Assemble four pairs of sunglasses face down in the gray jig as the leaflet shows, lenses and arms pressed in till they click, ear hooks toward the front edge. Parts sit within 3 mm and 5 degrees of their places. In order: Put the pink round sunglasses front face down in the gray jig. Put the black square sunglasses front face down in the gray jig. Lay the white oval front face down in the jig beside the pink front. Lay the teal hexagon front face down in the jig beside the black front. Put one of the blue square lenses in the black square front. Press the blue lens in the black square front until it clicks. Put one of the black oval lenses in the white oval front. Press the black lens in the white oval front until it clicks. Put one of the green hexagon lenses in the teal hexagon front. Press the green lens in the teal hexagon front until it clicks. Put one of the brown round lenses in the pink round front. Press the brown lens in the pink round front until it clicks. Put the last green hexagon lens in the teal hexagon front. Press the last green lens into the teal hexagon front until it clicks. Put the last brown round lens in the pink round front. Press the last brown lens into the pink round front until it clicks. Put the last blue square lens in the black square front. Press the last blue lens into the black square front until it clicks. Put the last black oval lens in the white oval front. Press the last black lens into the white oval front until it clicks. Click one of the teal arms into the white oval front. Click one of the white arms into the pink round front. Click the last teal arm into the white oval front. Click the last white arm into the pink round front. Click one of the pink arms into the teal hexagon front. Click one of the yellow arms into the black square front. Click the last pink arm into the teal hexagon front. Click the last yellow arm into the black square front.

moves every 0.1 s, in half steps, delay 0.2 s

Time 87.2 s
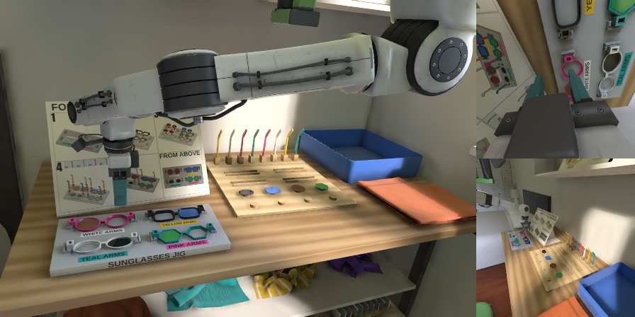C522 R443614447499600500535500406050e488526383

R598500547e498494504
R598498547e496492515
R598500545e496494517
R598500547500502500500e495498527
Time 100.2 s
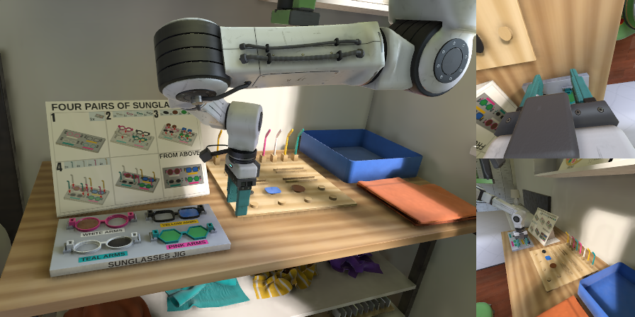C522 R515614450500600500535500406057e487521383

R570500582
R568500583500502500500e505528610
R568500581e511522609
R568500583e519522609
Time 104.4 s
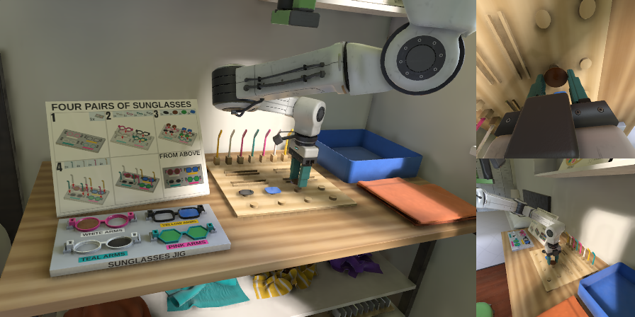C522 R558617500500600500533500405046e499536442

R408500434e461480404
R408500434500498500500e466478399
R408498436
R408500436
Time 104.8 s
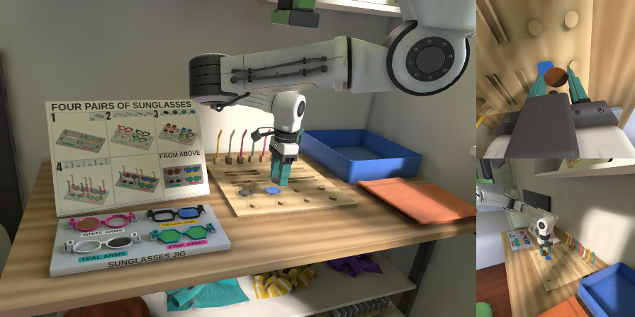C522 R538614487500600500533500406046e490530421

R408500436498500500500
R406500438
R405500443e497478418
R401500445500498500500e501480423
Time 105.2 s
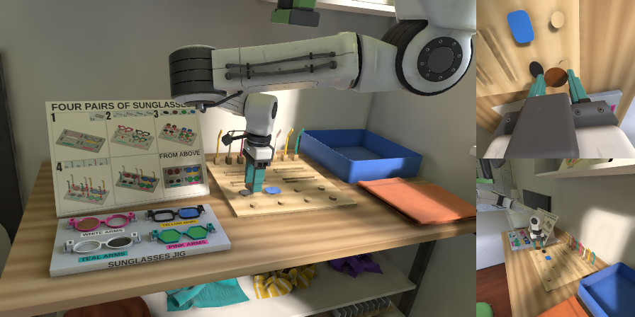C522 R518614474500600500533500406046e487526401

R401500447e504482431
R401500449e505484443
R399498449
R399498449
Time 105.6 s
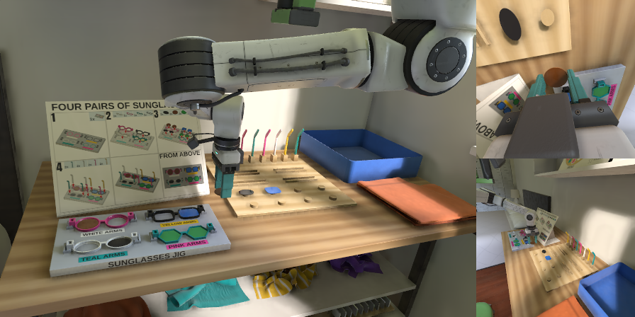C522 R496614462500600500534500406046e487522386

R399500449500498502500
R401500449
R401500449e506502479
R399500449e504500485
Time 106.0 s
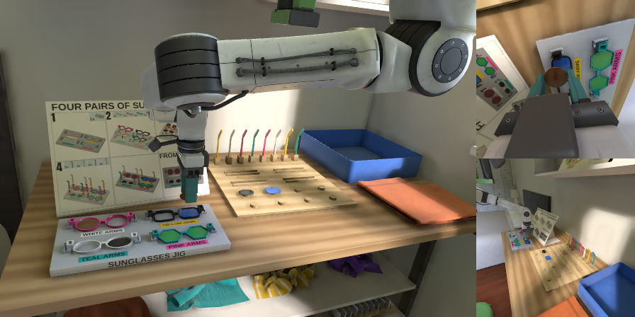C522 R474614452500600500535500406046e489523377

R399500449e502506496
R402500451e502512500
R412508456e501516506
R427518462e500522514
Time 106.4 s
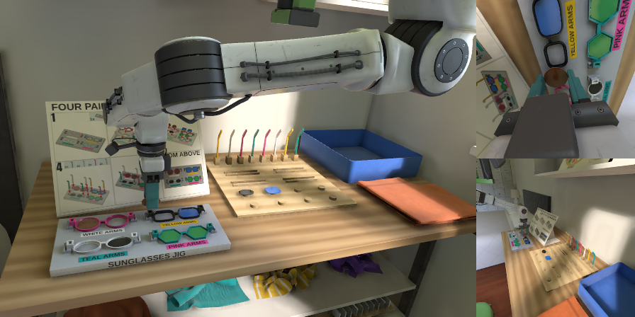C522 R452614441500600500535500406046e490524375

R457524479e500520514
R485524492
R498518500
R500508502
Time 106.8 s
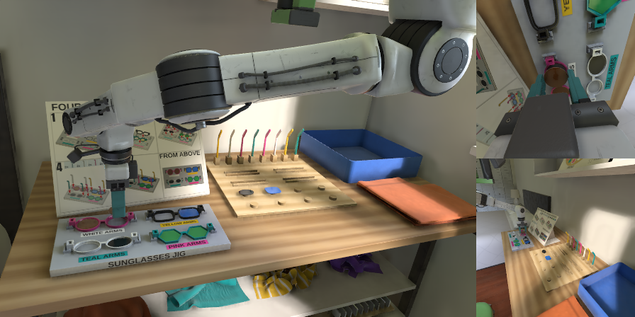C522 R439618435500600500535500406046e490528378

hold
hold
hold
hold
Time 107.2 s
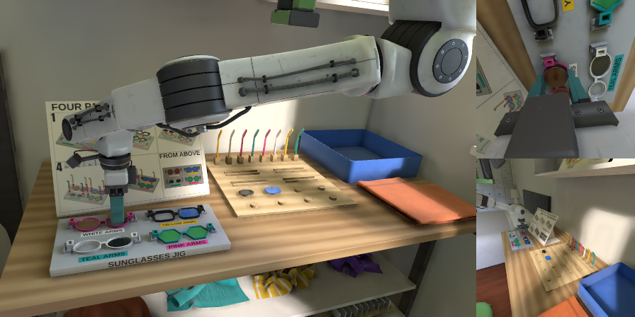C522 R439620435500600500535500406046e490529378

hold
R500504498500498500500
R500508498
R500510498502498498500
R500510500
R500510500500500500500
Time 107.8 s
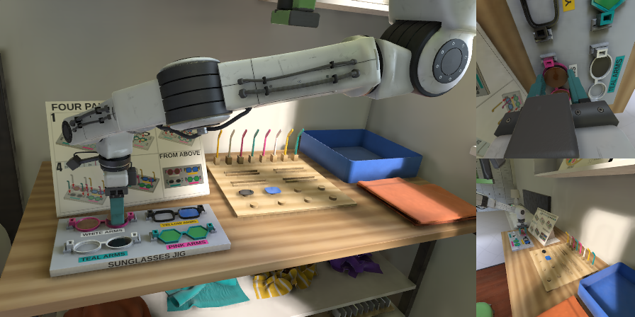C522 R439622434500600500536500407046e490530378

R500508500
hold
hold
R500500500500500500510
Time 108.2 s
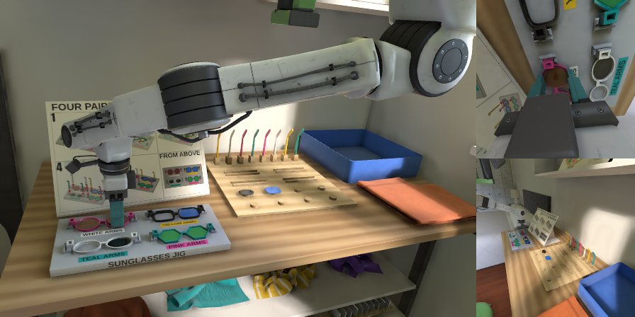C522 R439623434500600500536500407046e490531379

hold
hold
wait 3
R500498502
R496494515
